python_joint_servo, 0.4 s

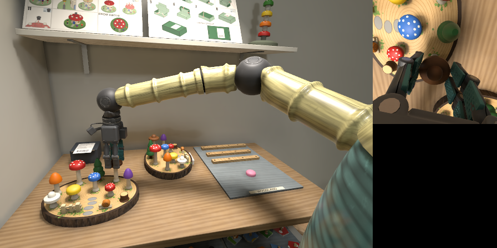R joints 108 2 67 72 -65 -76 -5, 817 190 123, 0 0 -100, 92 -39 0, 52. Torso joints 599. Base. Camera 99 239 480, 86 -42 -29, -42 -90 4
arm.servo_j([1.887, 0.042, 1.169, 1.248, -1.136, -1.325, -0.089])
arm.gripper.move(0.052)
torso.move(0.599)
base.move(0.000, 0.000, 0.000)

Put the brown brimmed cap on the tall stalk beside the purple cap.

arm.servo_j([1.885, 0.043, 1.167, 1.250, -1.138, -1.322, -0.088])
arm.gripper.move(0.074)
